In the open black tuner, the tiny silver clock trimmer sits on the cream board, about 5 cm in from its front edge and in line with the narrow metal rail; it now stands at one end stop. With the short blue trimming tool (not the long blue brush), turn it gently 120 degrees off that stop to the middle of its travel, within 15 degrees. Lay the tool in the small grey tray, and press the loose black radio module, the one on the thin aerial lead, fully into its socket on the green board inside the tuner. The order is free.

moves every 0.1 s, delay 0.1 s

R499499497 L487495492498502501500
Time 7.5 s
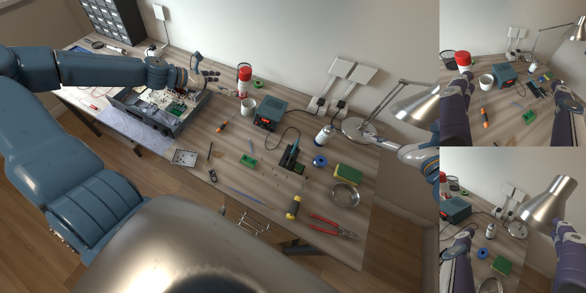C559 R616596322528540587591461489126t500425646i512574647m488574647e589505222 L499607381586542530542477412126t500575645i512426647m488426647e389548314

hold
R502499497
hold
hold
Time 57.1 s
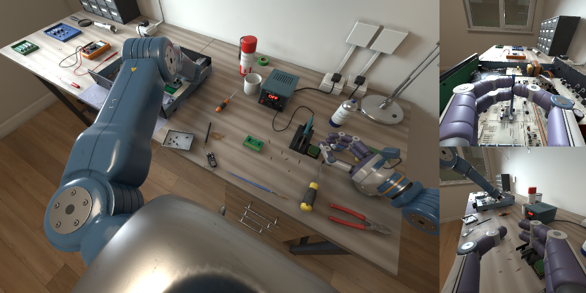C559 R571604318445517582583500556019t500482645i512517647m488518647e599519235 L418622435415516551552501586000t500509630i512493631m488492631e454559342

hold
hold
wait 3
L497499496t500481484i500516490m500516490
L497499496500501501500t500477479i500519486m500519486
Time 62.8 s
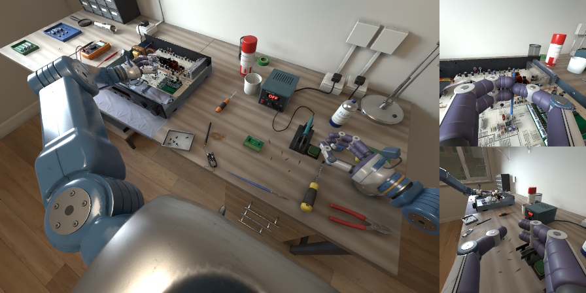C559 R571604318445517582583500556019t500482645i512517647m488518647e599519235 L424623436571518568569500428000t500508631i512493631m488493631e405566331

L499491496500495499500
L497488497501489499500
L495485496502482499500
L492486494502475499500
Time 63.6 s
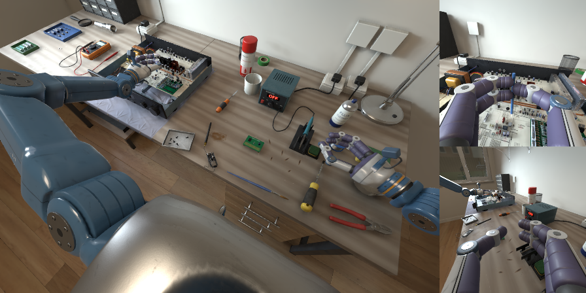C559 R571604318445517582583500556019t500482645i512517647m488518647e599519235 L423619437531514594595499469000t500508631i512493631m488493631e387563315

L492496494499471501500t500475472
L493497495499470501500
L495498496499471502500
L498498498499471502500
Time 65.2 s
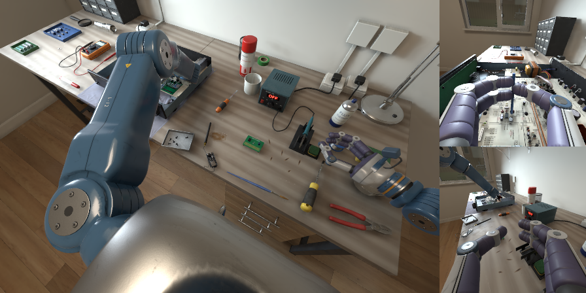C559 R571604318445517582583500556019t500482645i512517647m488518647e599519234 L418621435417516554554501584000t500508631i512493631m488493631e452556341

hold
Lt500475471i500519488m500518489
hold
hold
hold
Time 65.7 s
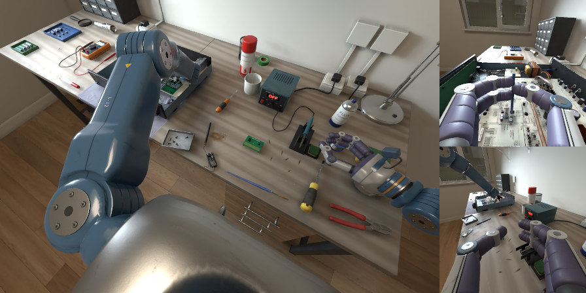C559 R571604318445517582583500556019t500482645i512517647m488518647e599519234 L418621435417516554555501584000t500508631i512493631m488493631e452556341

hold
hold
L497497496
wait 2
L497498496
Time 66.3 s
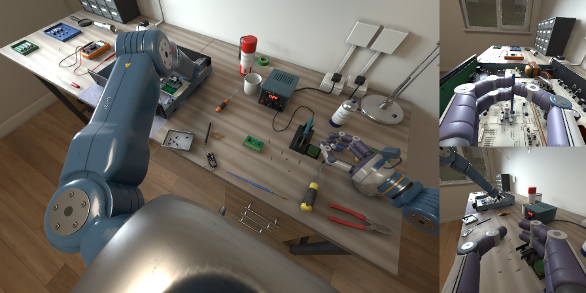C559 R571604318445517582583500556019t500482645i512517647m488518647e599519234 L418621435417516554555501584000t500508631i512493631m488493631e452556341

hold
L497500496
L498502496
L498503496
L498501496
L497500496
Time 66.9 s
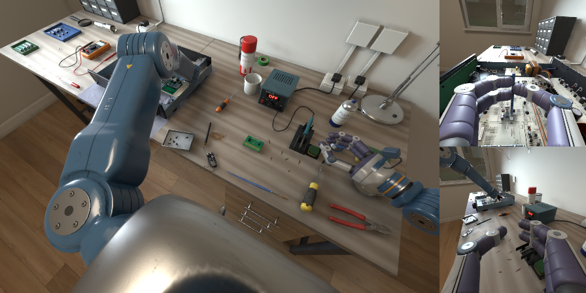C559 R571604318445517582583500556019t500482645i512517647m488518647e599519234 L418622435417516554555501584000t500508631i512493631m488493631e453557341

hold
hold
L497499497t500475470
hold
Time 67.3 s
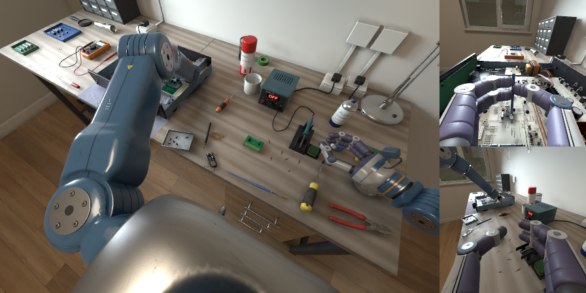C559 R571604318445517582583500556019t500482645i512517647m488518647e599519234 L418622435417516554555500584000t500508631i512493631m488493631e453557342

hold
hold
L498499497500499501500
L498499497500498501500
L498499497500498500500
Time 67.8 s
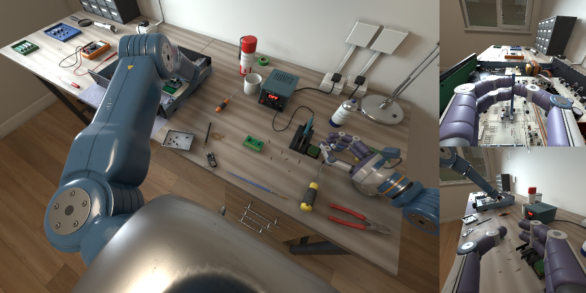C559 R571604318445517582583500556019t500482645i512517647m488518647e599519235 L418622435417515553554501584000t500508631i512493631m488493631e453558342

L497499497500498500500
L497499497
hold
hold
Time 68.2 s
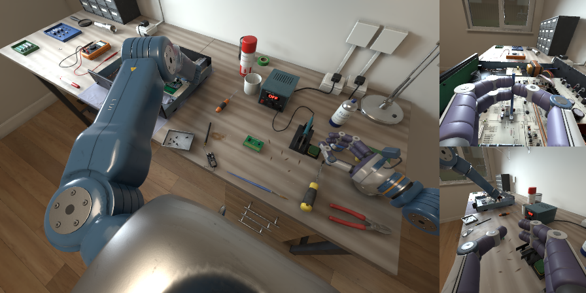C559 R571604318445517582583500556019t500482645i512517647m488518647e599519235 L418623435416516552552501585000t500508631i512493631m488493631e454559342

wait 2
L498499497500501500500
L498499497500502500500
L497499498501503500500
L497499498501503500500
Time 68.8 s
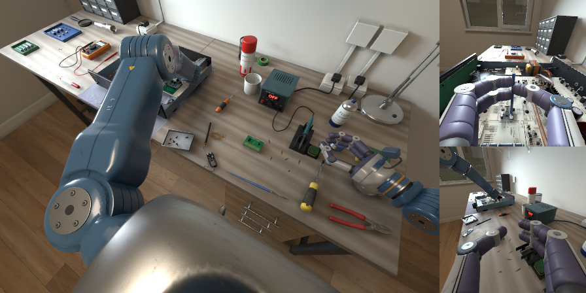C559 R571604318445517582583500556019t500482645i512517647m488518647e599519235 L418622435417516553554501584000t500508631i512493631m488493631e453558342

hold
hold
hold
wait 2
L497499498500507500500
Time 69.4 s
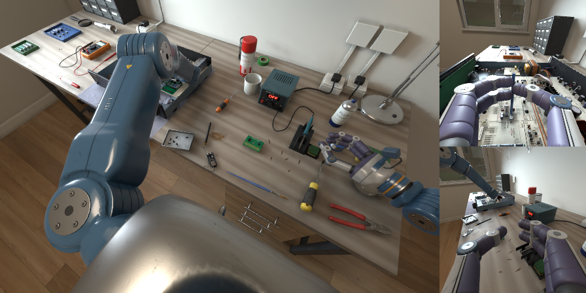C559 R571604318445517582583500556019t500482645i512517647m488518647e599519235 L418623435418516555556501583000t500508631i512493631m488493631e452557342

L497499498500515500500
L496499498501518500500
L497499498501518500500
L497500499500518500500t500476469i500519488m500518490
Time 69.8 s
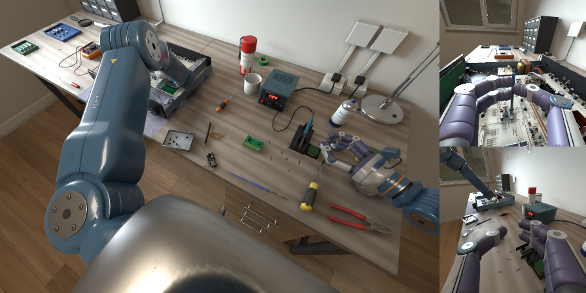C559 R571604318445517582583500556019t500482645i512517647m488518647e599519235 L419623436429516568569501572000t500508631i512493631m488493631e445551341

L497500499500518500500
L497500499500519500500
L497500498500518500500
L497500498500511500500t500477472i500521485m500520487
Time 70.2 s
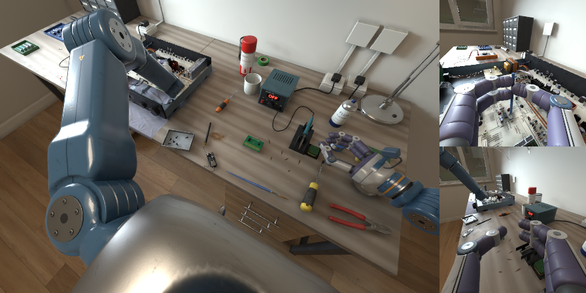C559 R571604318445517582583500556019t500482645i512517647m488518647e599519235 L420623436450516585586500551000t500506629i512492633m488492633e431547338

L497498498t500516519i500492505m500492504
hold
hold
hold
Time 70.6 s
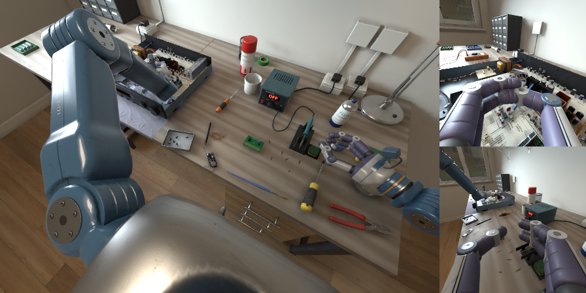C559 R571604318445517582583500556019t500482645i512517647m488518647e599519234 L420623436458516589591500542000t500495619i512500629m488500629e425547337

Lt500510510m500497501
Lt500508509i500498500m500498500
hold
Lt500509510i500497501m500497501
Lt500510510i500496501
hold
L496497497i500496501
hold
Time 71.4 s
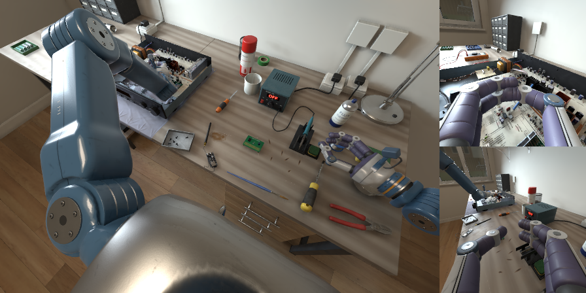C559 R571604318445517582583500556019t500482645i512517647m488518647e599519234 L420623436458516590591500542000t500495620i512499629m488499630e425547336

hold
hold
hold
hold
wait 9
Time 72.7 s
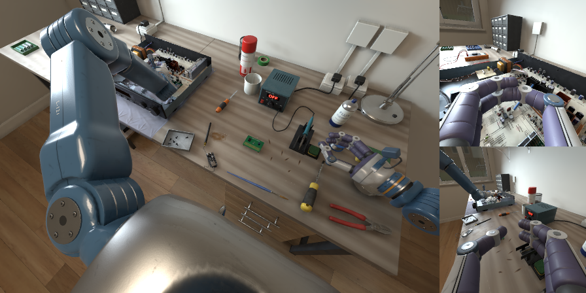C559 R571604318445517582583500556019t500482645i512517647m488518647e599519234 L420623436458516590591500542000t500495620i512499630m488499630e424547336

hold
hold
hold
hold
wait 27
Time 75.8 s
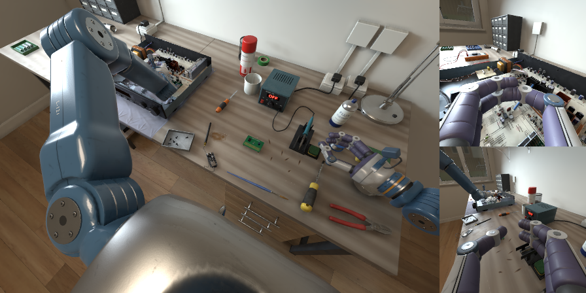C559 R571604318445517582583500556019t500482645i512517647m488518647e599519234 L420623436458516590591500542000t500495620i512499630m488499630e424547336

hold
hold
hold
hold
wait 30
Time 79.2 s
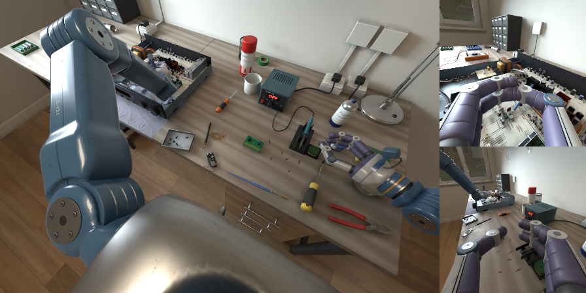C559 R571604318445517582583500556019t500482645i512517647m488518647e599519234 L420623436458516590591500542000t500495620i512499630m488499630e424547336

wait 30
Lt500509508
Lt500513514i500491506m500492505
Lt500527525i500478517m500479516
Lt500552530i500448520m500448519
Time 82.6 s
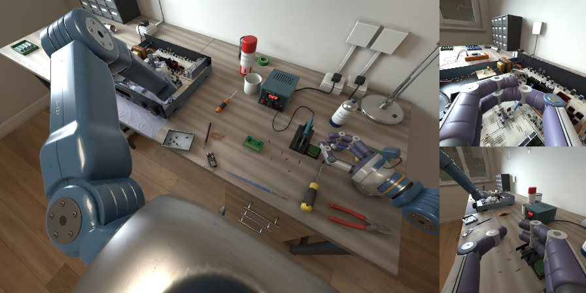C559 R571604318445517582583500556019t500482645i512517647m488518647e599519234 L420623436458516590591500542000t500495621i512498631m488498631e424547336

Lt500567519i500442512m500442512
Lt500551503m500458503
Lt500531496i500476497m500475497
Lt500514496i500485496m500485496
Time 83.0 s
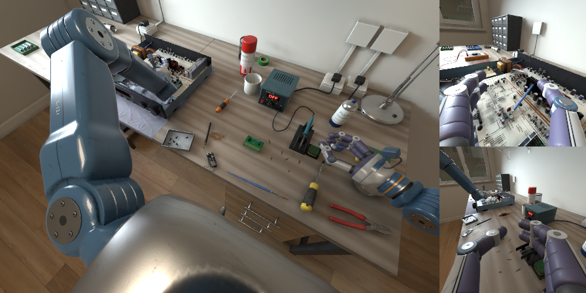C559 R571604318445517582583500556019t500482645i512517647m488518647e599519234 L420623436458516590591500542109t500565649i512438650m488438650e424547336

Lt500507497m500490497
L497498498500500501500t500500498i500499498m500499498
L494497500499501503500t500486499i500511499m500511499
L491495503497502506500t500485500
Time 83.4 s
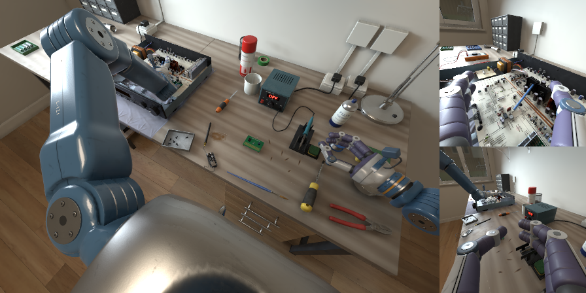C559 R571604318445517582583500556019t500482645i512517647m488518647e599519234 L420623436458516590591500542126t500573646i512428647m488428647e424547336

L486493505494504510500t500488500i500511500m500511500
L483492505492505512500t500494500i500512500m500512500
L481492505491506513500t500496500i500512500m500512500
L481492505492506514500t500496500i500512500m500512500
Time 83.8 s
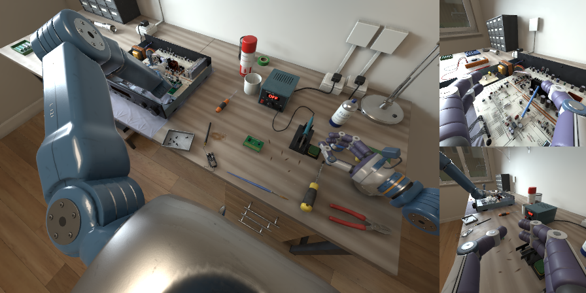C559 R571604318445517582583500556019t500482645i512517647m488518647e599519234 L415621439462518591592518535094t500557646i512446647m488446647e417547334

L481493505492505514500t500495500i500512500m500512500
L481494506491505513500t500493500i500512500m500512500
L481495505491505513500t500491500i500511500m500511500
L481496505492506514500t500491500
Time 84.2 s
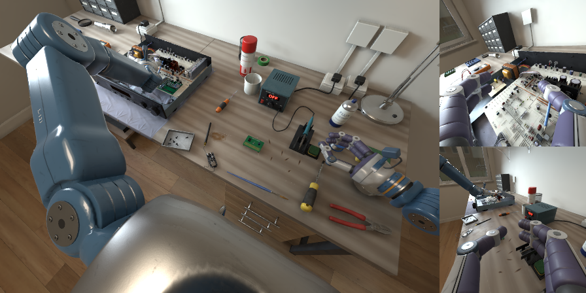C559 R571604318445517582583500556019t500482645i512517647m488518647e599519234 L409620442465522591589537526076t500552646i512458647m488458647e412548332

L482498505492506514500t500491500i500505500m500505500
L481499505491505513500t500491500i500505500m500505500
L483499504492504512500t500489500i500505500m500505500
L486499502494504510500t500488500i500505500m500505500
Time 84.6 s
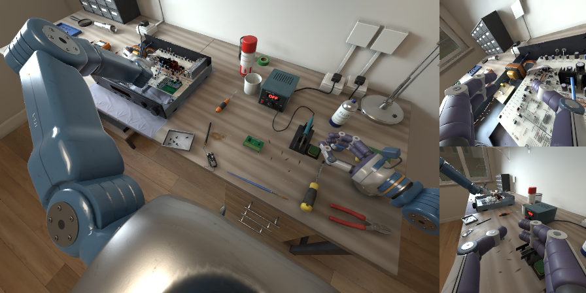C559 R571604318445517582583500556019t500482645i512517647m488518647e599519234 L403620446468526591582556513057t500541646i512466647m488466647e409549330

L490499499496503506500t500493500i500505500m500505500
Lt500494500i500504500m500504500
Lt500497499
Lt500498500
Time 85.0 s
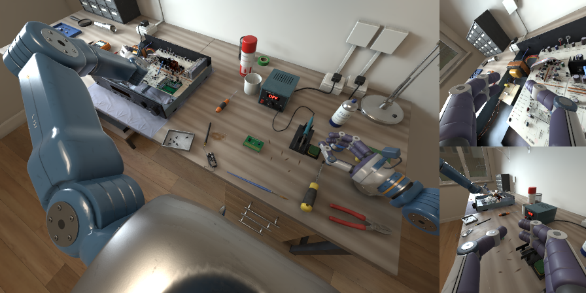C559 R571604318445517582583500556019t500482645i512517647m488518647e599519234 L400621448469529591577564505041t500530646i512472647m488472647e408550330

L497497497t500499500i500501500m500501500
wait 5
L497497496
hold
hold
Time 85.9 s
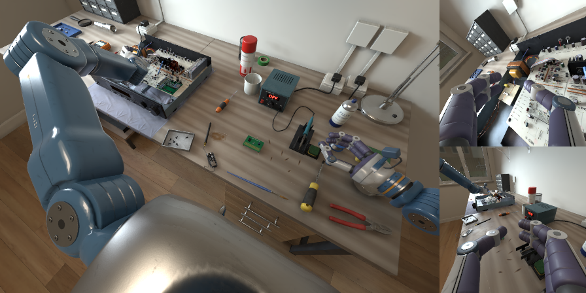C559 R571604318445517582583500556019t500482645i512517647m488518647e599519234 L400620448469529591577564505037t500528646i512473647m488473647e408550330

L499496494496501510500t500499500
L502494491491503521500i500501500
L504493490488504527500t500496499i500503499m500503499
L503493489487504529500t500498500i500503500m500503500
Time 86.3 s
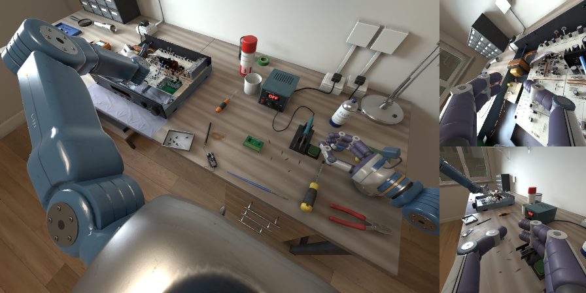C559 R571604318445517582583500556019t500482645i512517647m488518647e599519234 L401620446467530589563577498036t500527646i512474647m488473647e408549330

L504495489487505531500t500497499
L504497489487505531500t500499500i500502500m500502500
L504499489487504531500t500497500
L504500489486504531500t500501500i500501500m500501500
